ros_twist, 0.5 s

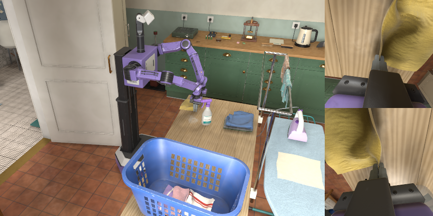R 533 -20 820, 0 0 -100, 100 0 0, 6. L 538 133 818, 0 0 -100, -100 -1 0, 2. Base. Camera 936 -1914 2032, -29 80 -53, 94 34 -1

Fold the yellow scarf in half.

right_twist: {linear: {x: -0.001, y: 0.000, z: -0.002}, angular: {x: 0.00, y: 0.00, z: 0.00}}
right_gripper: {position: 0.004}
left_twist: {linear: {x: -0.013, y: 0.002, z: -0.006}, angular: {x: -0.01, y: 0.01, z: 0.00}}
left_gripper: {position: 0.012}
cmd_vel: {linear: {x: 0.000, y: 0.000}, angular: {z: 0.000}}
